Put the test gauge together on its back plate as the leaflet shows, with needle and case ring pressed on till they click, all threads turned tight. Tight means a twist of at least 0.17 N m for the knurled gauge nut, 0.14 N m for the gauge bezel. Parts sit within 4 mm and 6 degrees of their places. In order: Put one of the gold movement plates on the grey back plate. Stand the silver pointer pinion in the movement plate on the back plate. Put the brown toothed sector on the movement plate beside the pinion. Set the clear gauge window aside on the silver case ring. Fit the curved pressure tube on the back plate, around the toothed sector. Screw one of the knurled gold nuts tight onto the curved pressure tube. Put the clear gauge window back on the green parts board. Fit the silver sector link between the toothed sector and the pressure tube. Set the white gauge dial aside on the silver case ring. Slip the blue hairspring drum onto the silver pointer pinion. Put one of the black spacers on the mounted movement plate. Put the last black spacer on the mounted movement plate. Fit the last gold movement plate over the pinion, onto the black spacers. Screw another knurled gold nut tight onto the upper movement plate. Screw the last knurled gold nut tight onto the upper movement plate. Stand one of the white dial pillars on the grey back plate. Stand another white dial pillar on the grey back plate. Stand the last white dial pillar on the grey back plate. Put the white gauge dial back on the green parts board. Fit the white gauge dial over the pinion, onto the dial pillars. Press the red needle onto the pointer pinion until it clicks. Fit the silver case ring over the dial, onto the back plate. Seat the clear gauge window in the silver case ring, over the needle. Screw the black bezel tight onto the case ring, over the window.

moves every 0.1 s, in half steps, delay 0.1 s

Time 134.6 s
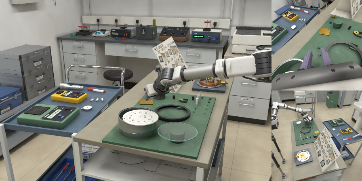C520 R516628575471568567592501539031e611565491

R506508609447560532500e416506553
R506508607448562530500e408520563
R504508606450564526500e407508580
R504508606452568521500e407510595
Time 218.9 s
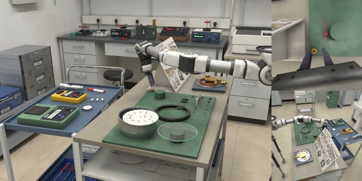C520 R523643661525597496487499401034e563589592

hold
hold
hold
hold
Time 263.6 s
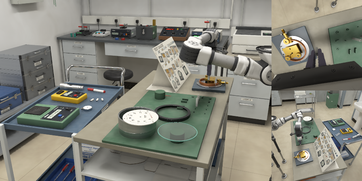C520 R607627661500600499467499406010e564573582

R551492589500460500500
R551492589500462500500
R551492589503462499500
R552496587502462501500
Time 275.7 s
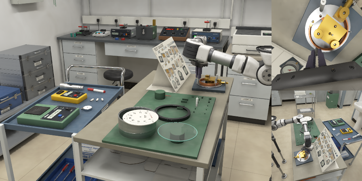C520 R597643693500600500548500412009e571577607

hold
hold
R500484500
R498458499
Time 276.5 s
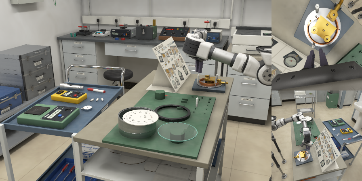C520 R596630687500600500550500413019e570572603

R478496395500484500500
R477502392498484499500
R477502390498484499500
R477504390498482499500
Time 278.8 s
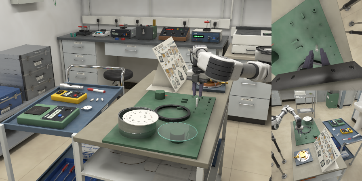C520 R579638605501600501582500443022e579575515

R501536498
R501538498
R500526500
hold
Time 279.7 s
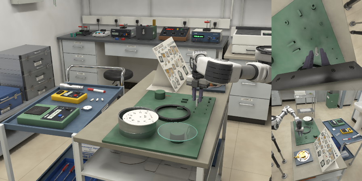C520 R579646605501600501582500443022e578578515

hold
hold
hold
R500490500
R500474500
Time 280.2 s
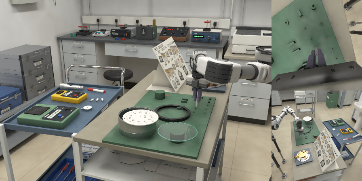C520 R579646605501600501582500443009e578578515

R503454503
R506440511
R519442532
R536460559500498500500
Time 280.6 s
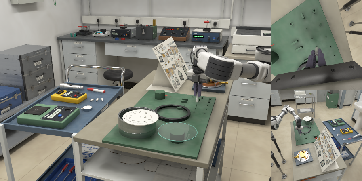C520 R580637606501600501582500443009e579574516

R549478580
R554488588500498500500
R554492588500498500500
R555494589500498500500
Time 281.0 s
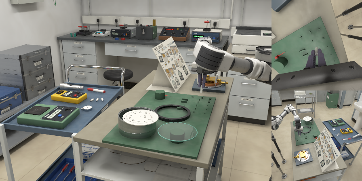C520 R588631621500600500583500444009e572567532

R555494591e473490615
R555494591500498500500e470516616
R554494588e478522617
R554494588503496499500
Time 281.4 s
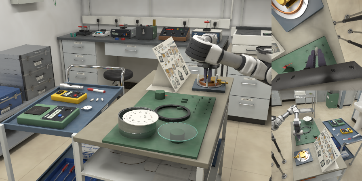C520 R598630637500600499583499445009e565565556

R555494589
R555494589
R554500588500498500500
R551514585
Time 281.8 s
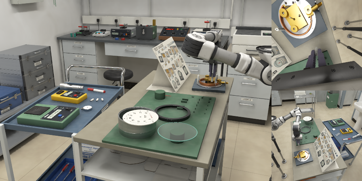C520 R611629658501600500584499446009e566565580

R539530567
R523546538
R507542514
R502522501
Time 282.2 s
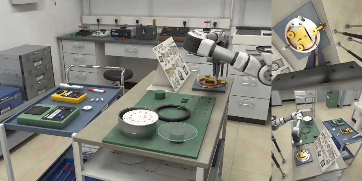C520 R619634671500600499585499447009e569567597

hold
hold
hold
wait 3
R500502500
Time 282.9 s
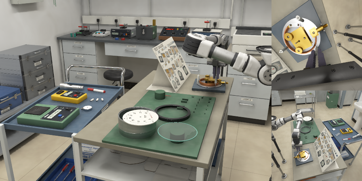C520 R619637671501600500585499447009e569568597

R500506500502498501500
R500510500
R500510500
R500512500
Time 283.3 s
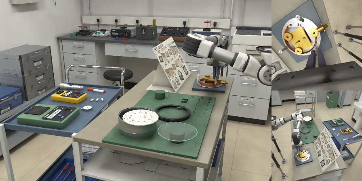C520 R619638671500600500585500448009e569568597

R500512500
R500514500
R499512502
R499510502
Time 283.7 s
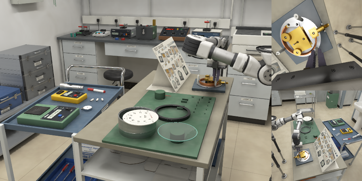C520 R620641671500600500585500448009e569570597

R500510500
R498510499
hold
hold
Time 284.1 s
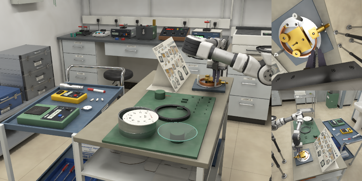C520 R620642671500600501585500448009e569570598

R500500500
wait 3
R500500500500500500510
R500500500500500500507
hold
hold
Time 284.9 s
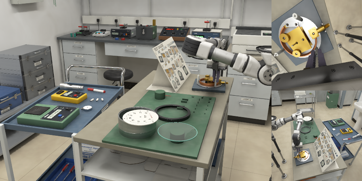C520 R620642672500600500585500448016e569570598

R500496500
R500482500
R498468499
R498460499
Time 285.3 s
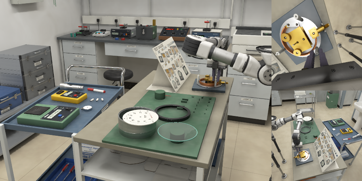C520 R620640671500600500585500448016e569570598

R500454500500500500495
R500446500
R500450500
R500470500
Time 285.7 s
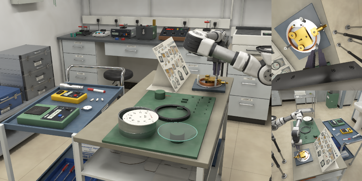C520 R619630672500600501585500448011e570565596

hold
hold
hold
R498502499
R492502494497496497500
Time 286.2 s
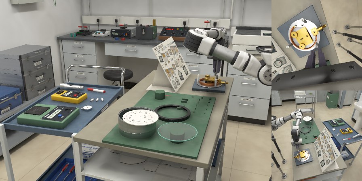C520 R619628671500600500585500448011e570564596

R481504489494492493500
R466508483492486488500e488504471
R456510475491482485500e487502460
R444510467488476482500e485502448
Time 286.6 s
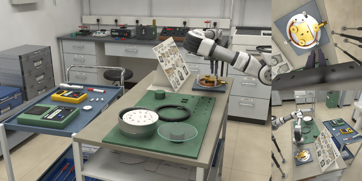C520 R614629669507600496589493455011e569565592

R437510460486470477500e485506439
R428508454487466470500e483510428
R422506449488462467500e485510418
R416504442492456464500e488512410
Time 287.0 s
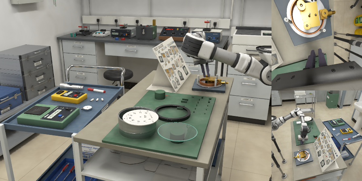C520 R601631660526596491593473476011e565566580

R411502438492452462500e494510402
R405496431498448458500e500514393
R399490426504444456500e507516388
R393486419508440456500e515516383
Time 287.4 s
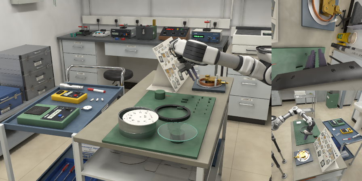C520 R582631647554584503584446509011e564568560

R387484413512438457500e526512383
R383480402517434460500e536514381
R377476391523432462500e544518382
R374474377528430466500e551520385
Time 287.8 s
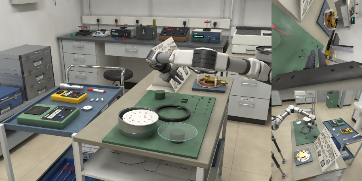C520 R561627630567566534557425533011e569571535

R376472362530430471500e560516391
R383472347531430478500e568514397
R390474335531432483500e572514407
R401476325532432487500e578514414
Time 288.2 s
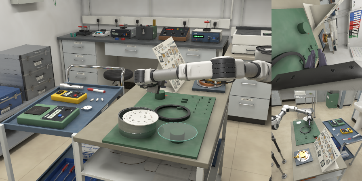C520 R533621598546539580518408534011e581575512

R416476316530434491500e579512423
R432478312528438495500e579514432
R448478317525442498500e577512442
R462482325522446501500e573512451
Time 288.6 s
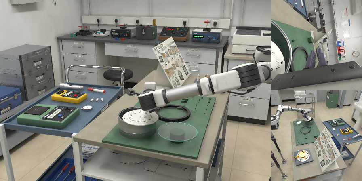C520 R517616559505518598500402518011e597577496

R476484337519452502500e567512459
R489488354516458503500e560510467
R497490375514464504500e550506474
R501492400509472504500e541506481
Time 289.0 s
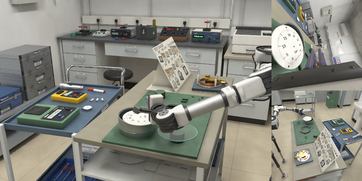C520 R512613527472505596498400505011e611580487

R505494428507480503500e530504487
R504496456504488502500
R502498479502494501500
hold
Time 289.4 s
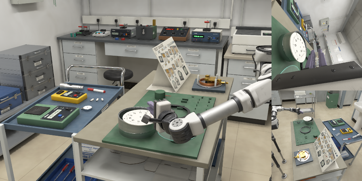C520 R513612513460501592499400500011e618580484

hold
R499524502
R499552502
R497580501
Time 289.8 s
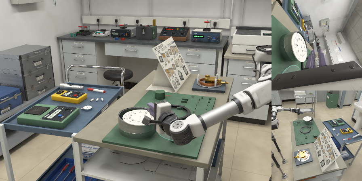C520 R513615513459500591500400500011e618582484

R498590499e481552503
R500582500501500498500
R500562500
R499534502
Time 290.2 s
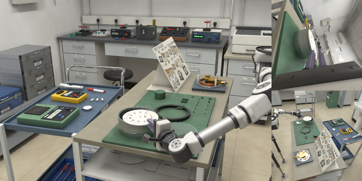C520 R513632513459500591499400500011e615592484

hold
R500502500
hold
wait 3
R494500513
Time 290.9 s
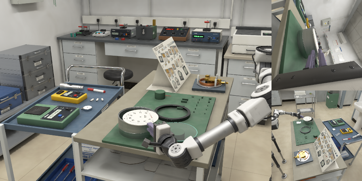C520 R513635513459500591499400500011e614595484

R492500525
R489500530497500501500
R489500526
R490500524
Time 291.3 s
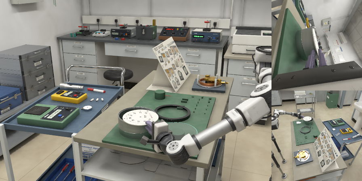C520 R511635518459501591499400501011e614595484

R492502518
R495500511
R498500504
hold
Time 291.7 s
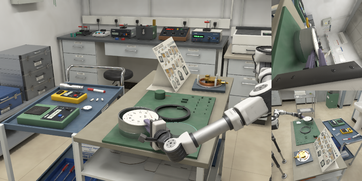C520 R510635521459501591499400501011e613594485

R500500500500500500488
hold
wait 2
R500498500
R500482500
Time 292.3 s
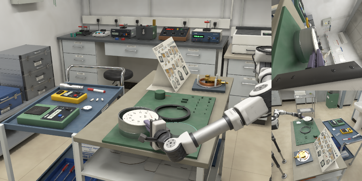C520 R510635521459501591499400501003e613594485

R500460500e503470499
R502434501e510454498
R504418506e514446497
R506416531500506500500e513446501
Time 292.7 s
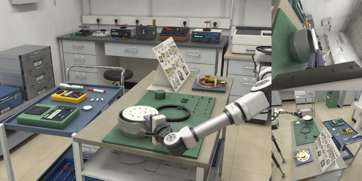C520 R510628521459502591499400501003e614589484

R513428562498510499500e511444505
R518456590498514499500e503454508
R523484603498516499500e494470508
R523500610498518499500e486478512
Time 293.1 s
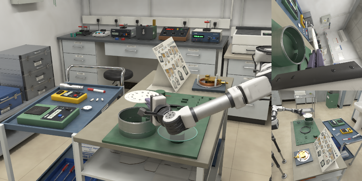C520 R512614532464503593499400503003e616577485

R522502612496516498500
R524500612498518499500
R524500611498518499500
R524500611500518500500e468490519
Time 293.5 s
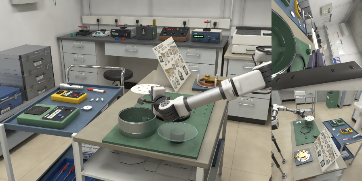C520 R517613555476506597498400505003e613574487

R522500612500516500500
R524500612500516500500
R524500611502518501500
R523498610504518500500e453508528
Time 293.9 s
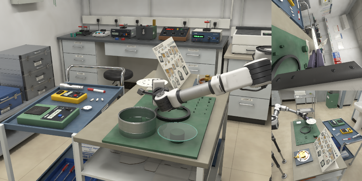C520 R521614579488506599499400506003e606573492

R523498610504516500500e449508533
R523498610504516500500e447510536
R523500608504516500500
R522512605504516500500
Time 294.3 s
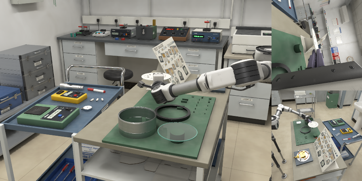C520 R526613602500504600500400504003e596575498

R521526598506514501500
R514548569504510500500e455548533
R508566538503506499500e467548525
R502564512502502501500e485542511
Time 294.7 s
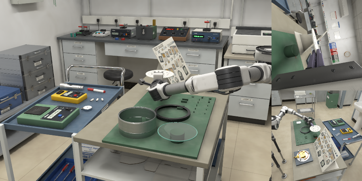C520 R530617620510501599500400501003e585583506

R499548502e491532507
R500526500e497518501
hold
hold
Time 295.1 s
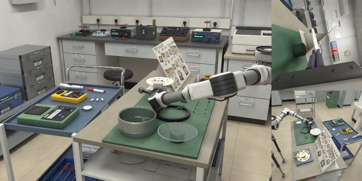C520 R531629623512500599500400500003e582589508

hold
hold
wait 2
R500500500491500501500
R501502498480500500500
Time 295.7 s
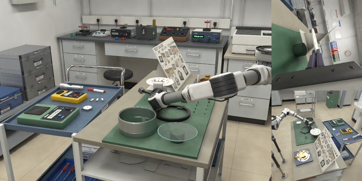C520 R531629623512500599500400500003e582590508

R501502498471498503500
R503504499466498503500
R501504498463500504500
R501504498463500504500e506420527
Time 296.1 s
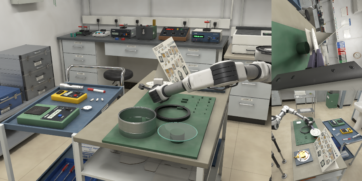C520 R531630622510519598501402519003e583576510

R501504498468500504500e507444520
R501504498475500502500e506466511
R501508498487500501500
R500512500496500500518e498512495
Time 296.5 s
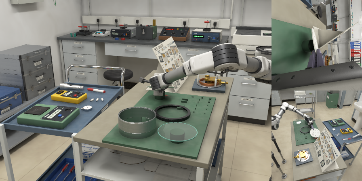C520 R531631622510542590504409542003e583564515

R500512500
hold
hold
hold
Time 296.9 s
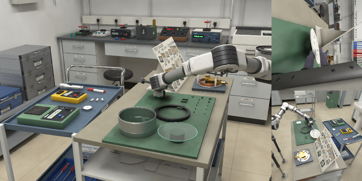C520 R531633622510544589504410544018e583565514

R499508497
R500516496
R500520496
R498520495
